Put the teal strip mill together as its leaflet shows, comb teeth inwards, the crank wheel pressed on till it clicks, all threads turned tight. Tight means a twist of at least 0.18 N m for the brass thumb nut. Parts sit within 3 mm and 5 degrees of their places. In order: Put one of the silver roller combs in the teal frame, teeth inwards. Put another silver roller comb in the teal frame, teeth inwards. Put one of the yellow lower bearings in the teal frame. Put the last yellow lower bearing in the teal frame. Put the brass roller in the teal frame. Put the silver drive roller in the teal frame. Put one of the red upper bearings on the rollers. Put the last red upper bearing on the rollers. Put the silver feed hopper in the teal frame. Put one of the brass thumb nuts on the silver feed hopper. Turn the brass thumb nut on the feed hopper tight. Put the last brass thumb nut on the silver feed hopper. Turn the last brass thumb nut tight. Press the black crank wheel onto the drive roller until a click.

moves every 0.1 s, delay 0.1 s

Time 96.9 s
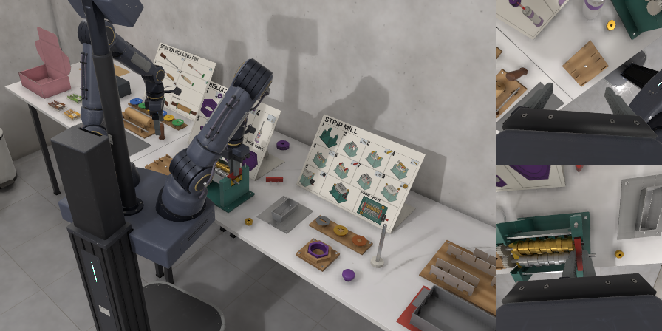C534 R488750608500600500574500432011e504633559 L412734668500600500503500400102e381621621

R499501499
hold
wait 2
R499499499500500500510
R499500499500500500509
hold
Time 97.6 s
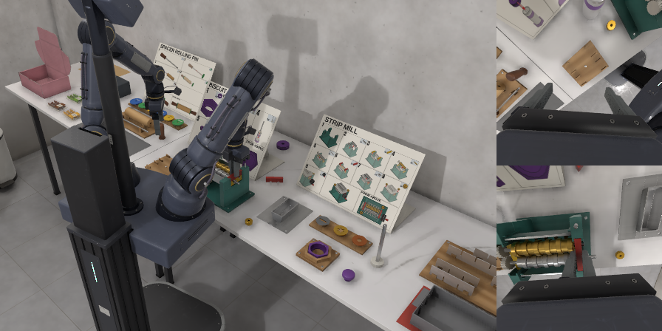C534 R488751608500600500574500432011e504633560 L412734668500600500503500400102e381621621

hold
hold
hold
hold
R500499500
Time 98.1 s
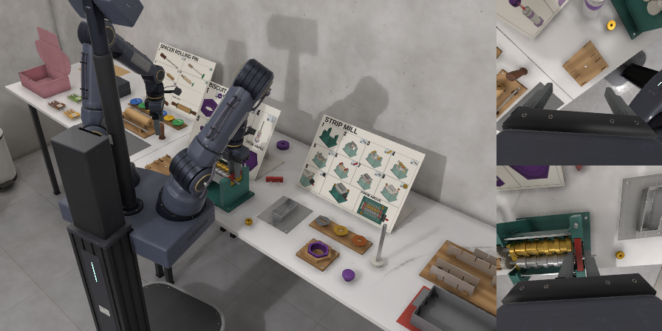C534 R488751608500600500574500432020e504633560 L412734668500600500503500400102e381621621

hold
hold
R499496499
R499492499
R500486500500501499500
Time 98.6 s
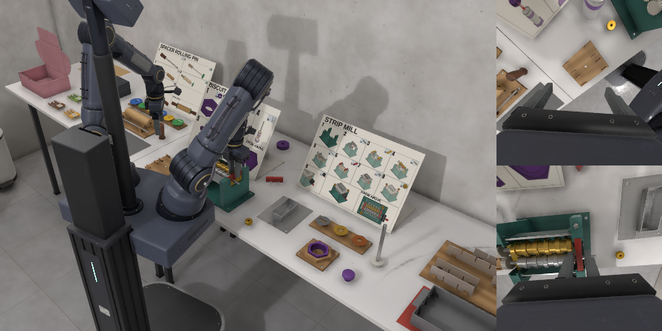C534 R488750609500600500574500432020e504633559 L412734668500600500503500400102e381621621

R503480502500502500505
R510477507499506501500
R518478512498512502509
R527482520497518504500
R534488525497521505500
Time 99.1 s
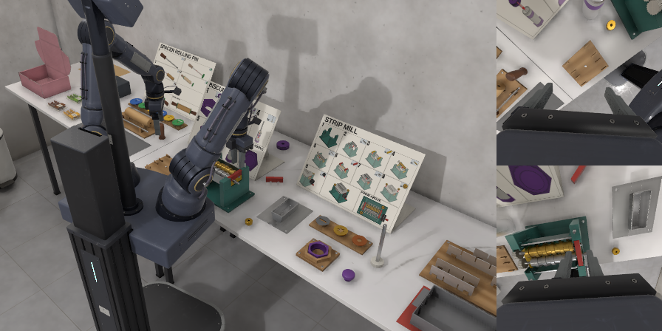C534 R493740612498600499566500425029e501630554 L412734668500600500503500400102e381621621

R537498526497523505500e521516518
R535509525497522504500e524521522
R532522524498521504500
R529532522499519504500
R527536521500517504500
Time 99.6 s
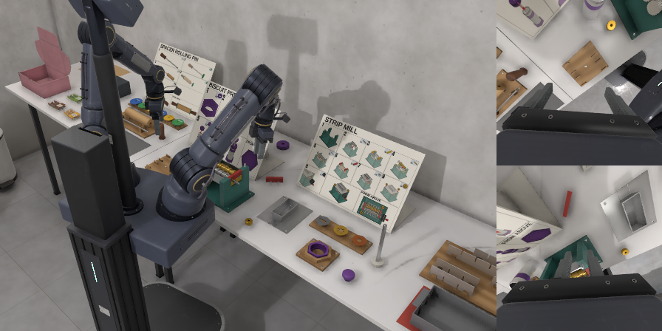C534 R512742626487599496530500405029e512640564 L412734668500600500503500400102e381621621

R526539520500517503500
R523539518500515503500
R519536515500512502500
R513530510500509501500
R507523506501505501500
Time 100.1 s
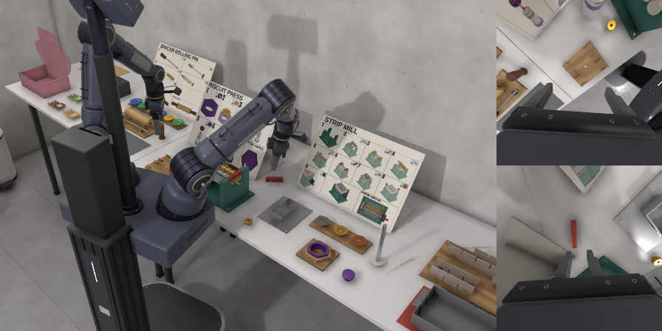C534 R526763636479598499501499400029e523657577 L412734668500600500503500400102e380621621

R502513502501502500500
R500506500
hold
hold
hold
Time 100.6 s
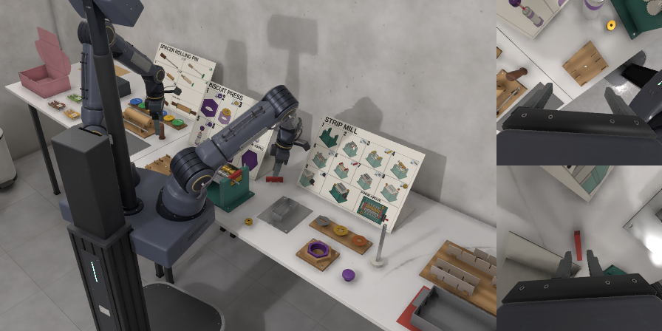C534 R528770638479598501496500400029e525662580 L412734668500600500503500400102e380621621

R499502500
R498506500
R498510500e505510502
R499512500e505511502
R499510499
R499506500
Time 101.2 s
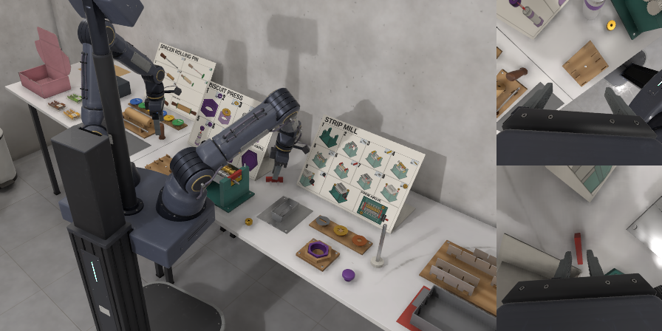C534 R528775638479598501496500400029e526666580 L412734668500600500503500400102e380621621

hold
hold
R499499499500500500471
hold
hold
hold
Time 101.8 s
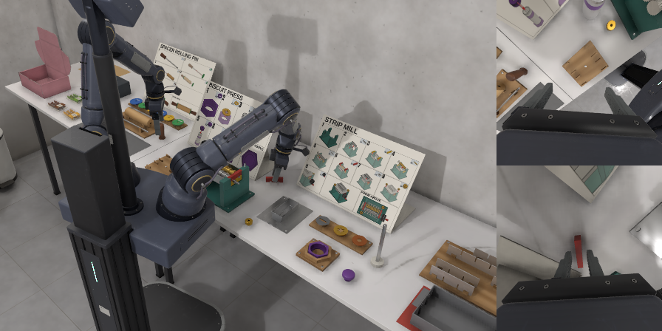C534 R528776638479598501496500400029e526667581 L412734668500600500503500400102e380621621

hold
hold
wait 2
R499496500
R499492500
R499485499
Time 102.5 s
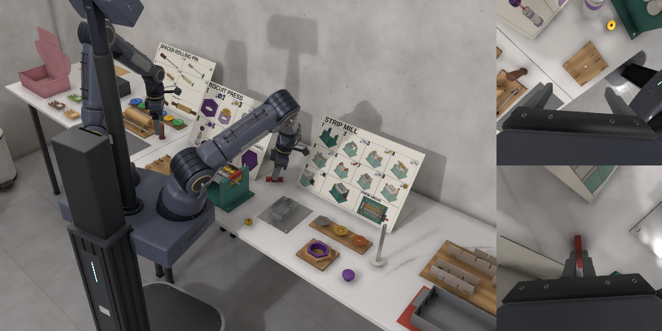C534 R528776638479598501496500400011e526666581 L412734668500600500503500400102e380621621

R500478499
R499469499
R497462499
R492461499500498500500
R486461499500495500500
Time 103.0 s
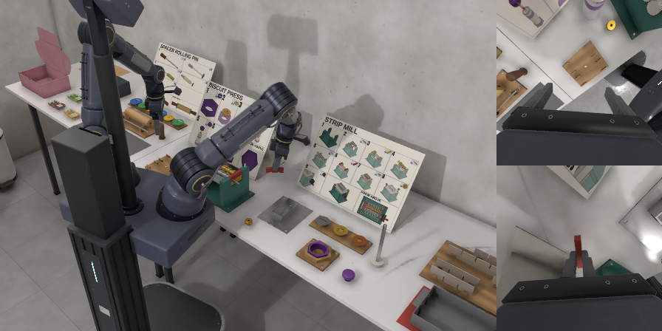C534 R527762638479598501496500400011e523658577 L412734668500600500503500400102e380621621

R475466497500491500500
R465470496500487500500
R458475496500484501500e489485495
R454478495499483501500e489487497
R451481495499482500500e487487500
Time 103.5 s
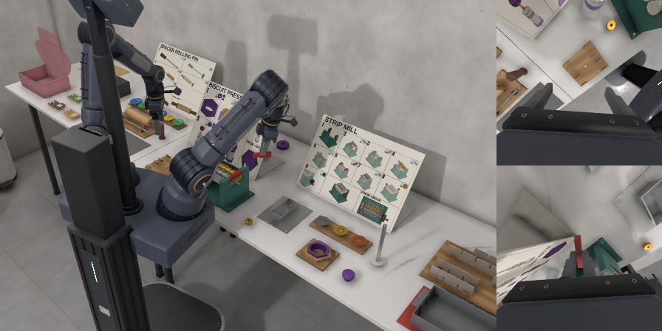C534 R512745637479598497516501401011e516646572 L412734668500600500503500400102e381621621

R449483495500481500500e486489502
R449488495500481500500e488492505
R448493495500481500500
R447497495500481500500
R450500495500482501500
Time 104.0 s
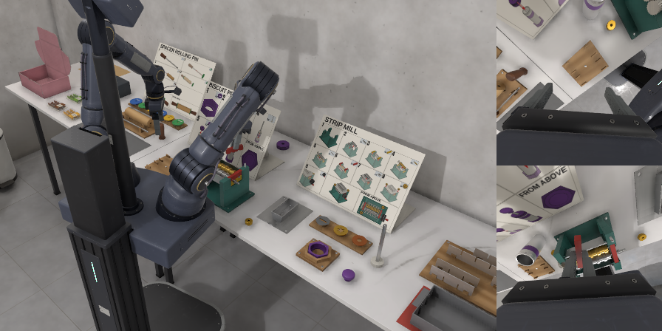C534 R485737635482598490550500413011e508640575 L412734668500600500503500400102e380622621

R455504495500483501500
R464507496500486500500
R476509497500491500500
R486510498500495500500
R493508499
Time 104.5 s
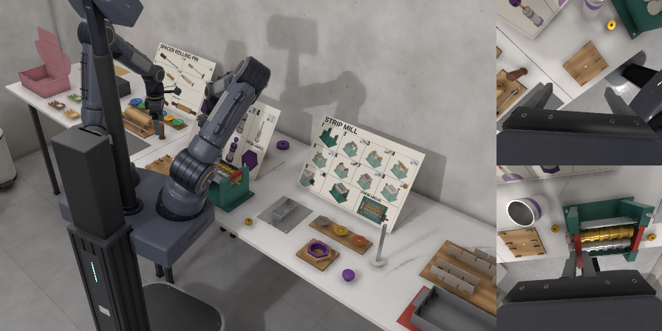C534 R463740633486598484572500431011e503641584 L412734668500600500503500400102e380622621

R498505499
hold
R500500499
hold
hold
R500500499
